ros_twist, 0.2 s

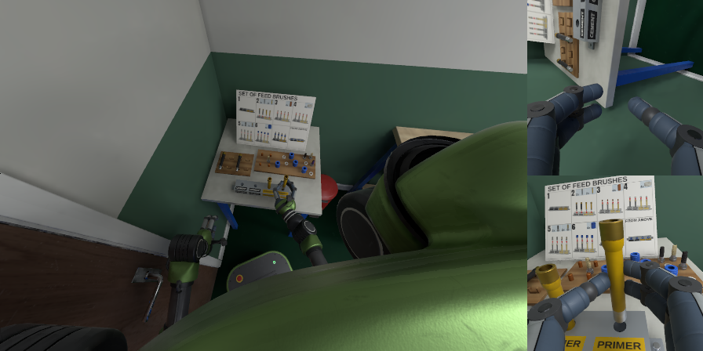R 406 -262 115, 91 -42 -8, -42 -91 0, 9, tips 0 -12 144, 12 14 146, -12 14 146. L 349 93 114, 67 -33 -66, -60 29 -75, 26, tips 0 22 145, 12 -21 147, -12 -21 147. Base. Head -22 60. Camera 92 -25 845, 46 -19 -86, -38 -92 0

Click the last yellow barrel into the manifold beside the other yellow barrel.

right_twist: {linear: {x: 0.000, y: 0.000, z: 0.000}, angular: {x: 0.00, y: 0.00, z: 0.00}}
right_gripper: {position: 0.000}
right_thumb: {thumb_x: 0.000, thumb_y: 0.000, thumb_z: 0.000}
right_index: {index_x: 0.000, index_y: 0.000, index_z: 0.000}
right_middle: {middle_x: 0.000, middle_y: 0.000, middle_z: 0.000}
left_twist: {linear: {x: 0.000, y: 0.000, z: 0.000}, angular: {x: 0.00, y: 0.00, z: 0.00}}
left_gripper: {position: 0.026}
left_thumb: {thumb_x: 0.000, thumb_y: 0.000, thumb_z: 0.000}
left_index: {index_x: 0.000, index_y: 0.000, index_z: 0.000}
left_middle: {middle_x: 0.000, middle_y: 0.000, middle_z: 0.000}
cmd_vel: {linear: {x: 0.000, y: 0.000}, angular: {z: 0.00}}
head: {pan: 0.00, tilt: 0.00}
